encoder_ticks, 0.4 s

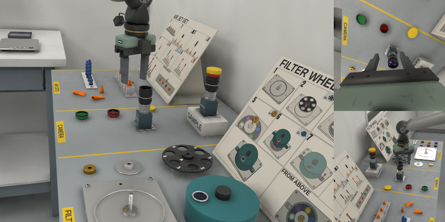R joints -25 46 -15 60 11 75 74, 664 197 1003, 0 0 -100, 89 46 0, 60. Torso joints 495. Camera 431 -694 1292, 33 86 -39, 94 -32 9
1765,2571,1882,2733,2172,2899,2892,60,495

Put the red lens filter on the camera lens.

1771,2563,1985,2846,2099,2784,2395,60,496
